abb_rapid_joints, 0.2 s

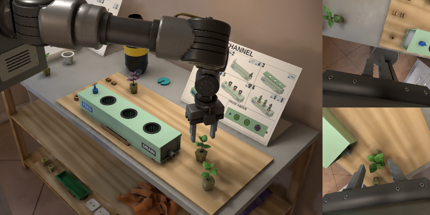R joints 85 68 -119 96 -57 -5 -116, 412 -525 919, 0 0 -100, 79 -61 0, 57. L joints 107 23 -122 125 -60 -1 -2, 420 179 1054, 0 0 -100, -17 -99 0, 13. Torso joints 879. Base. Camera -425 -947 1682, 67 47 -57, 58 -82 0
T_ROB_R: MoveAbsJ [84.8,68.1,-118.7,96.1,-57.1,-5.3,-115.7], vmax, fine, tool0;
T_ROB_R: g_MoveTo 57.2;
T_ROB_L: MoveAbsJ [107.1,23.1,-122.0,125.2,-60.5,-0.9,-2.2], vmax, fine, tool0;
T_ROB_L: g_MoveTo 12.7;
Set_torso [878.7];
Set_base [0.0,0.0,0.0];

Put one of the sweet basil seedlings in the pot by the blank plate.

T_ROB_R: MoveAbsJ [80.4,66.2,-119.1,92.8,-52.5,-5.7,-116.7], vmax, fine, tool0;
Set_base [0.2,0.0,0.0];
